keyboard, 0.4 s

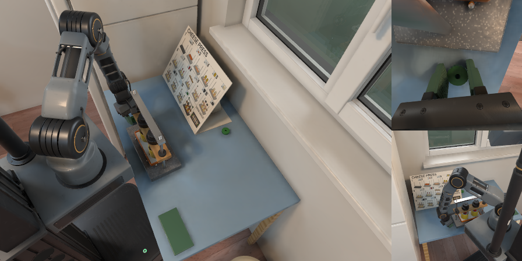R -257 943 744, 24 94 -24, -72 0 -69, 33. Base. Camera 965, 2 81 59, 100 -3 0

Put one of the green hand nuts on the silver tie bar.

> r16 w1 x33
